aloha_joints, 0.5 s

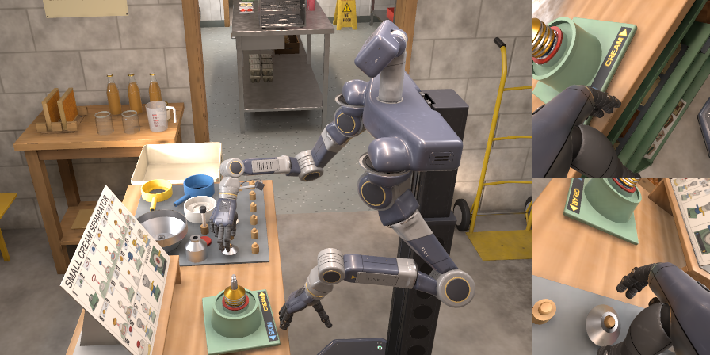R joints 40 40 -63 81 65 -76 -52, 491 -99 63, 0 2 -100, 27 96 2, 72, tips 15 3 125, 24 90 125, 6 90 125, -10 40 66, -22 39 60. L joints -40 -39 47 126 37 -75 -21, 264 255 38, -23 7 -97, -89 39 23, 96, tips 15 12 123, 21 -106 124, 4 -106 125, -13 -107 122, -28 -104 102. Torso joints 620. Base. Camera 380 1322 1093, -1 -87 -49, -100 2 -2
[-0.698, -0.675, 0.823, 2.196, 0.650, -1.307, -0.360, 1.00, 0.015, 0.012, 0.123, 0.021, -0.106, 0.124, 0.004, -0.106, 0.125, -0.013, -0.107, 0.122, -0.028, -0.104, 0.102, 0.701, 0.689, -1.101, 1.417, 1.136, -1.323, -0.915, 0.75, 0.015, 0.003, 0.125, 0.024, 0.090, 0.125, 0.006, 0.090, 0.125, -0.010, 0.040, 0.066, -0.022, 0.039, 0.060, 0.620, 0.000, 0.000, 0.000]

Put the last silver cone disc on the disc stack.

[-0.698, -0.675, 0.823, 2.196, 0.649, -1.307, -0.360, 1.00, 0.015, 0.012, 0.123, 0.021, -0.106, 0.124, 0.004, -0.106, 0.125, -0.013, -0.107, 0.122, -0.028, -0.104, 0.102, 0.712, 0.654, -1.137, 1.344, 1.129, -1.255, -0.991, 0.76, 0.015, 0.003, 0.125, 0.024, 0.090, 0.125, 0.006, 0.091, 0.125, -0.010, 0.040, 0.066, -0.021, 0.039, 0.060, 0.620, 0.000, 0.000, 0.000]
